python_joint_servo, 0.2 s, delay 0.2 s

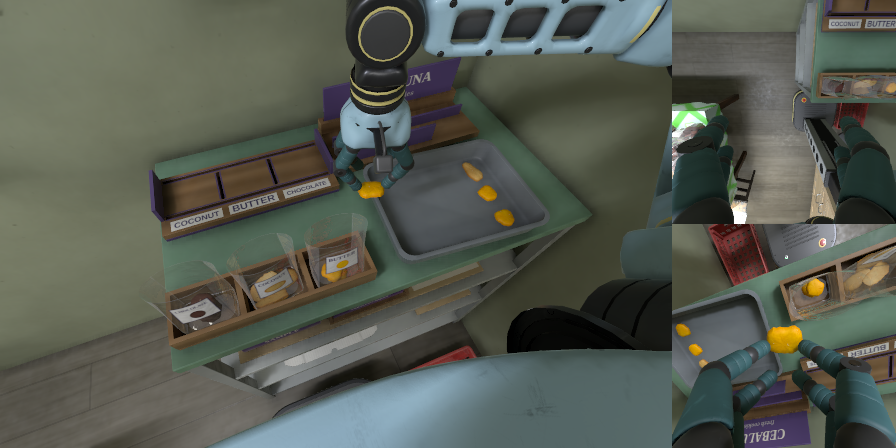R joints 116 52 -104 123 103 -90 -5, 396 -180 1066, 5 -7 -100, 30 95 -5, 28, tips 18 -21 131, 19 22 131, -19 16 130, -19 -15 130. L joints 154 75 -116 117 122 -115 136, 329 319 1220, 0 0 -100, 0 -100 0, 112, tips 19 66 131, 19 -66 131, -19 -66 131, -19 66 131. Torso joints 729. Base. Head -20 57. Camera 118 -23 1415, 51 -18 -84, -34 -94 0
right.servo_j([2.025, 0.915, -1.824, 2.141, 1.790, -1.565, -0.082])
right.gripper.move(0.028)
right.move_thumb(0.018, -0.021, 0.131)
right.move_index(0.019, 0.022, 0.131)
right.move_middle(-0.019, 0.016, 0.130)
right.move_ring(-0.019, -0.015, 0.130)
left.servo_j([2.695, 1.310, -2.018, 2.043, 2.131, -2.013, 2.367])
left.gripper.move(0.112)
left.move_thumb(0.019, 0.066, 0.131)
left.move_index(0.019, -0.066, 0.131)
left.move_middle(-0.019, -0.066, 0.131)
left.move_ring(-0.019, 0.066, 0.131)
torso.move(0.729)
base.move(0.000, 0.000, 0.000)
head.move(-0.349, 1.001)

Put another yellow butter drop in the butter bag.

right.servo_j([1.940, 0.749, -1.783, 2.132, 1.818, -1.470, -0.213])
right.gripper.move(0.013)
right.move_thumb(0.019, -0.018, 0.131)
right.move_index(0.019, 0.017, 0.130)
left.servo_j([2.695, 1.310, -2.018, 2.044, 2.131, -2.012, 2.368])
